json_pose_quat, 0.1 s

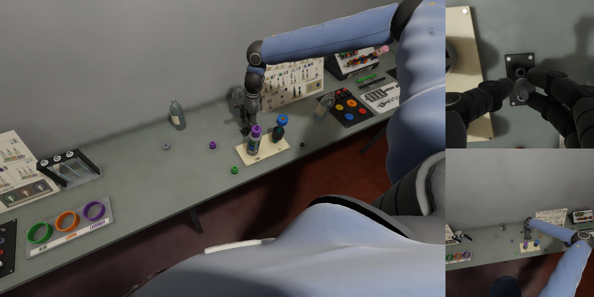R 716 -390 82, 0 0 -100, 100 -6 0, 13, tips 0 -18 177, 15 18 179, -15 18 178. Base. Head -21 57. Camera 123 -33 891, 51 -19 -84, -36 -93 0
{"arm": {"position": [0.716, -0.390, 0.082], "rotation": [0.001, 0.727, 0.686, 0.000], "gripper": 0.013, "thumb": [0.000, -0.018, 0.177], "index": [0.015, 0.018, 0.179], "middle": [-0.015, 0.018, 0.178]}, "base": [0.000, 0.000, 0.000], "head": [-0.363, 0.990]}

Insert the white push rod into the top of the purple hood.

{"arm": {"position": [0.713, -0.389, 0.090], "rotation": [0.000, 0.717, 0.697, 0.000], "gripper": 0.000, "thumb": [0.000, -0.013, 0.175], "index": [0.015, 0.014, 0.178], "middle": [-0.015, 0.014, 0.177]}, "head": [-0.360, 0.989]}
